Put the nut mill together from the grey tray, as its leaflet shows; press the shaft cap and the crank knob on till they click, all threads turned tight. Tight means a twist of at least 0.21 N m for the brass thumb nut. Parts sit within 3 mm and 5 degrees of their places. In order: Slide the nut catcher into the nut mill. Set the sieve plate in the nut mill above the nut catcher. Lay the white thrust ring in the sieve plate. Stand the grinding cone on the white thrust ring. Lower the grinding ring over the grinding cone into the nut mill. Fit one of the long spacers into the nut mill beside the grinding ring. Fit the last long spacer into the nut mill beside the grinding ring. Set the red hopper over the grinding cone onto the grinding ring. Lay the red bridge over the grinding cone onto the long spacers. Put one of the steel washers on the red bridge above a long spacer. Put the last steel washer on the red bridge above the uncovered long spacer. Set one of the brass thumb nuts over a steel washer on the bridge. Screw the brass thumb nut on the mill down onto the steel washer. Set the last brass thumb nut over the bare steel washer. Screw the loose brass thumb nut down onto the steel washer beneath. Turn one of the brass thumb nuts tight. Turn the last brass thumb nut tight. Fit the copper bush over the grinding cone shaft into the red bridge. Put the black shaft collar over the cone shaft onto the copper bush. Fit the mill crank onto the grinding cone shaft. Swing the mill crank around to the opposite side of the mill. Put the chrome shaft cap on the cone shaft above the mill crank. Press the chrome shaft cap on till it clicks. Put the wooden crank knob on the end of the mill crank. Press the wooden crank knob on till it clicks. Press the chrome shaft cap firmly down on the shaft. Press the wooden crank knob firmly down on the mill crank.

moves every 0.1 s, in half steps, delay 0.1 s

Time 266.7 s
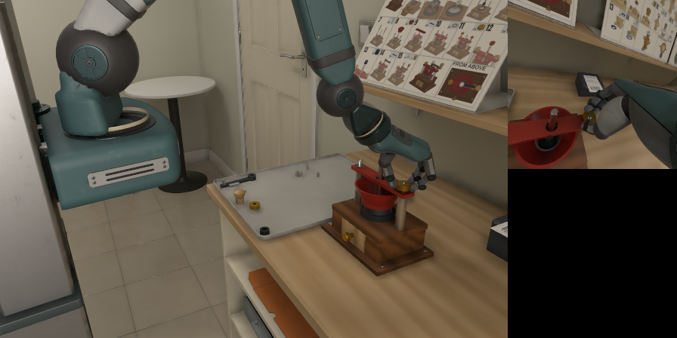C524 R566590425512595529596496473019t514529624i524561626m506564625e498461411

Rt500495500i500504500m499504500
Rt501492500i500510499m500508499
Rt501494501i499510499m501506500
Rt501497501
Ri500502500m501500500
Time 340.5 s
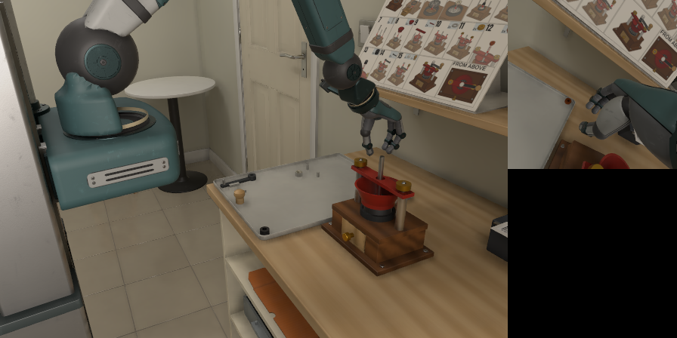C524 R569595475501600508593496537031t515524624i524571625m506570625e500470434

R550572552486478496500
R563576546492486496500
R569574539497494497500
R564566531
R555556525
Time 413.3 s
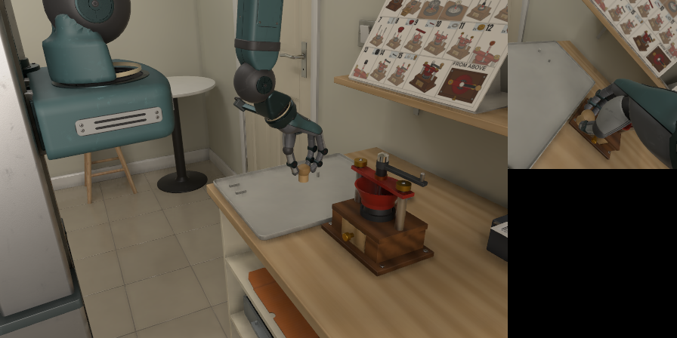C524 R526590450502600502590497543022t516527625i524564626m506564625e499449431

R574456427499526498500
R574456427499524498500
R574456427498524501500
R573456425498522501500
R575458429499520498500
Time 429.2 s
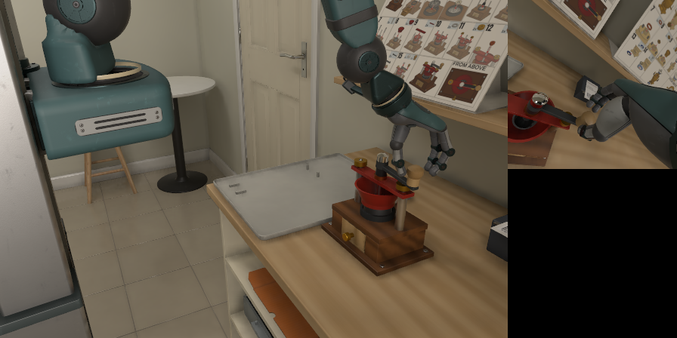C524 R569580419503600500600497508036t515521624i524572625m506572625e504448410

Rt500503500i500496500m500495500
Rt500504500i500496500m500495500
Ri500496500m500495500
Rt500504500i500496500m500495500
Rt500499500i500496500m501500500
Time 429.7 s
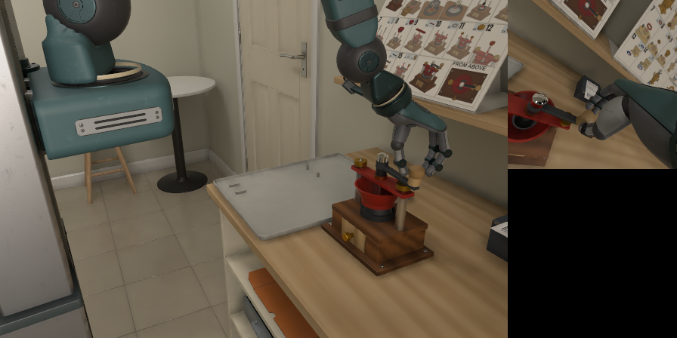C524 R569580419503600500600497508025t515525624i524565625m506565626e504448410

Ri500496500
Ri500495500
Rt500501500i499500500m500499499
Rt501511498i499497499m499494498
Rt501517496i499495498m499492497
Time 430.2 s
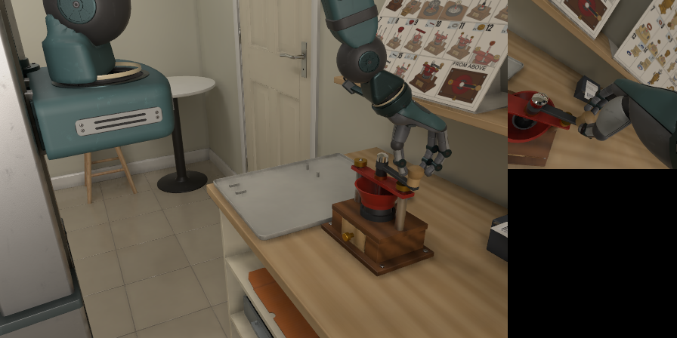C524 R569580419503600500600497508025t515523624i524562625m507565625e504448410

Rt501514497
Rt501515496i499494498m500493497
R499494503t502518496i499493498m500491497
R496486508500498500500
R495482510t502518495i499492498
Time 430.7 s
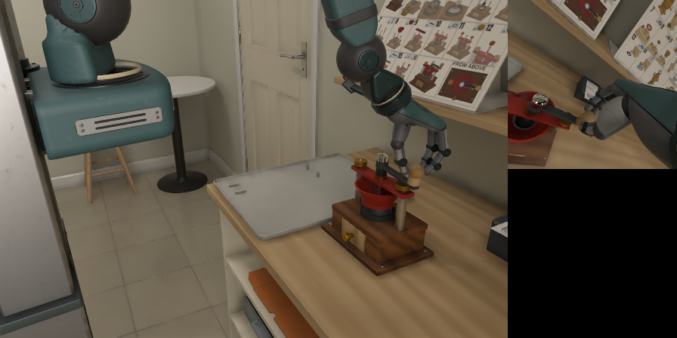C524 R569579420503600500600497509021t515526624i524562625m507564625e503447410

R495482510500498500500m499490496
R496484508500498500500
R496484508
R498490507t501519494i498492497
hold
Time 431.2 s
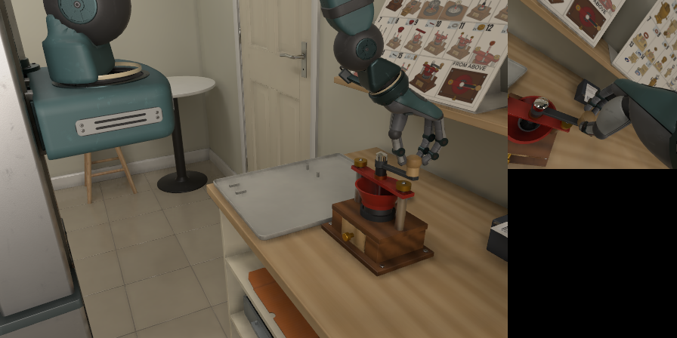C524 R568576422503600500599497510020t515527624i524561625m506564625e500444411

R499498503t502521494i498491497m500489496
R499498503t502523492i498489496m500487495
Rt502525492
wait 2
R500508500
R502518495
R502522495
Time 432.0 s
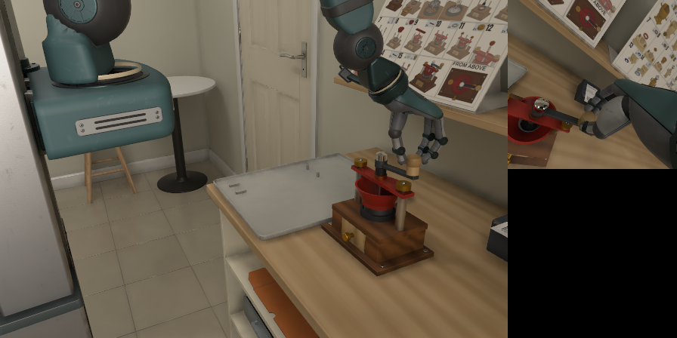C524 R568577421503600500599497510020t515527624i524561625m506564625e501446411

R502520495500502500500t502519494i498492497m500490496
R501514496t501506499i499497500m500496499
Rt500499500i500501500m500501500
Rt501497500i500503500m500503500
R498502501t501495500i500505500m500505500
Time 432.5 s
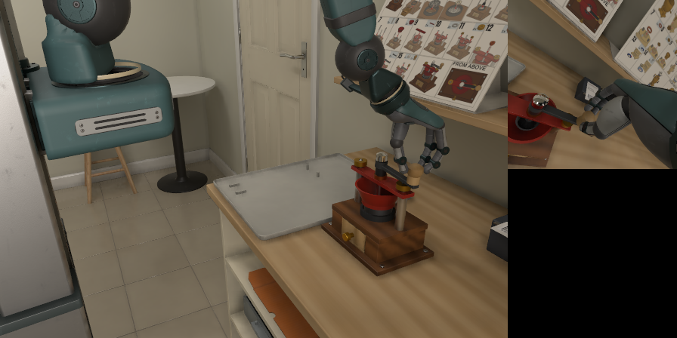C524 R569580420503600500600497509023t514525624i524562625m506566626e503448410

Rt501489500i500515500m500512499
Rt500492500i500513500
Rt500496500i500508500m500506500
hold
hold
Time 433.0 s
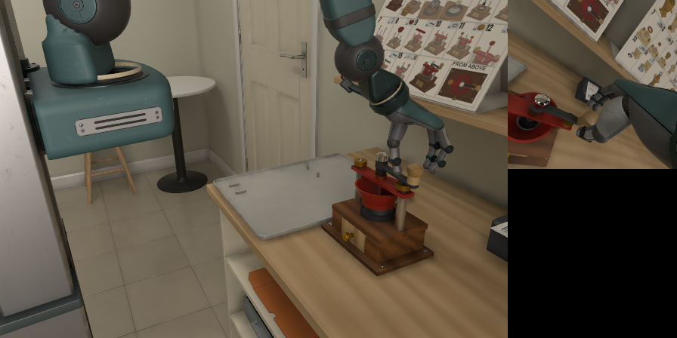C524 R568580420503600500600497509044t515517624i524576625m506577625e503448410

Rt500501500m500499500
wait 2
R492474496
R480450492
R452446483500502500500
R424458478501504502500t500494500i500506500m500506500
R409466483t500492500i500508500m500508500
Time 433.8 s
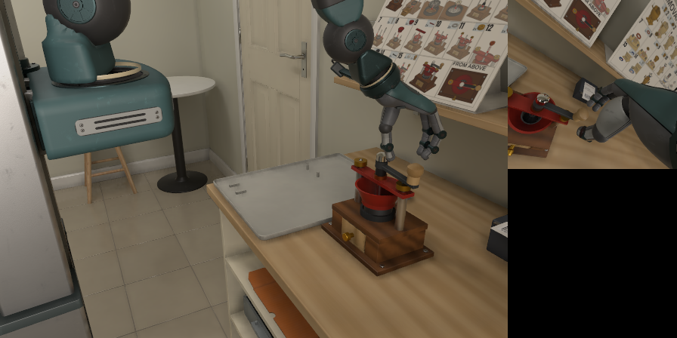C524 R557569417503600500600497507049t515515624i524579625m506579625e493438409

R407470490499500504500
R416476498
R429482502499498504500
R448488503
R465492502
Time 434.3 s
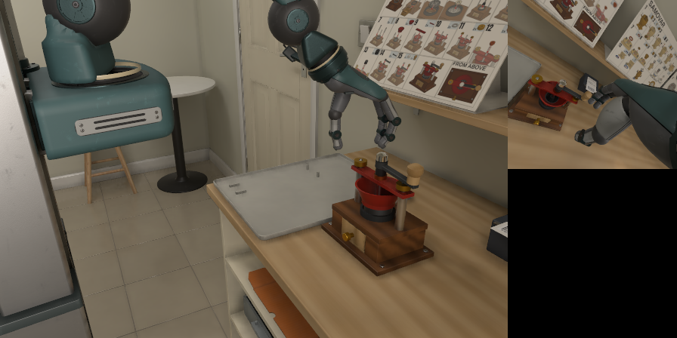C524 R538564417501600500600499508059t515510624i524584625m506584625e480430408

hold
R494500502
hold
R500500500
hold
hold
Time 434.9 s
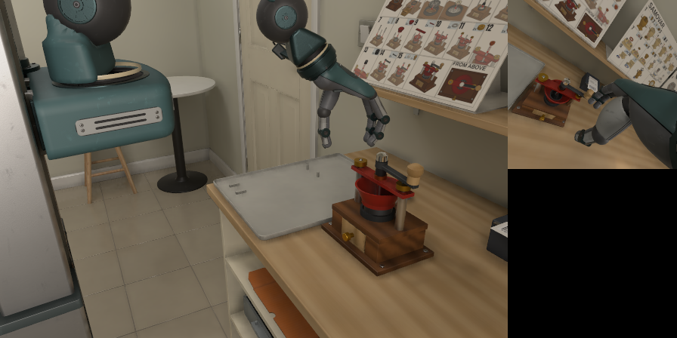C524 R537564417501600500600499508059t515510624i524584625m506584625e478429408

hold
hold
hold
hold
hold
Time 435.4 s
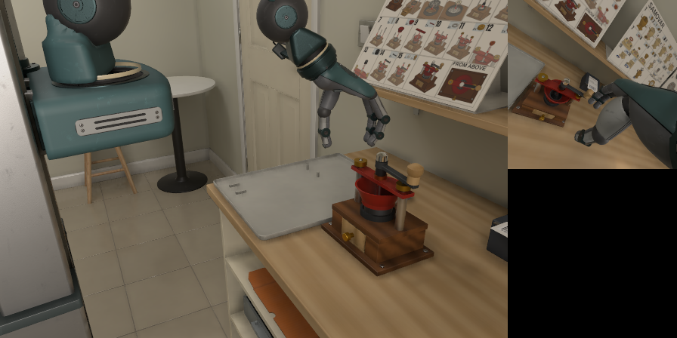C524 R537564417501600500600499508059t515510624i524584625m506584625e478429408

hold
hold
hold
hold
hold
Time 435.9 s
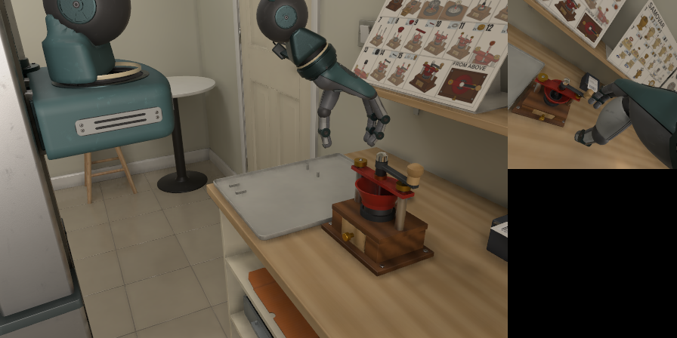C524 R537564417501600500600499508059t515510624i524584625m506584625e478429408

done
